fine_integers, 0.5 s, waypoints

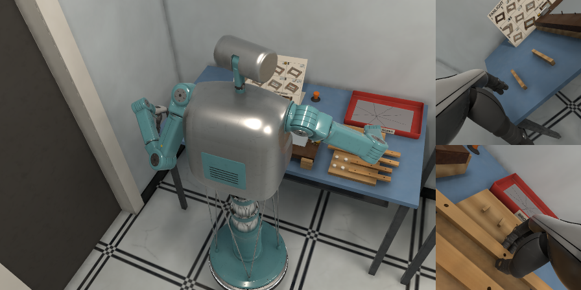R 482 -468 38, 0 0 -100, 100 -1 0, 19, tips 15 29 124, 22 62 125, 4 63 125. L 151 490 195, 0 0 -100, -100 0 0, 96, tips 15 12 123, 21 -106 124, 4 -106 125. Base. Camera -910 -423 1401, 60 35 -72, 41 -91 -9
48229,-46796,3756,22322,22046,-28,1890,1517,2885,12399,2153,6230,12520,408,6321,12507,15092,49003,19546,22214,-22213,-1,9600,1517,1197,12310,2120,-10566,12424,411,-10619,12530,0,0,0

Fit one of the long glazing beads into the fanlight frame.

48285,-46557,11881,22327,22039,-34,440,1639,4498,11909,2080,5098,12129,427,5756,12306,15080,49007,19551,22214,-22214,1,9600,1516,1197,12310,2121,-10565,12424,411,-10619,12530,-2,-4,-1
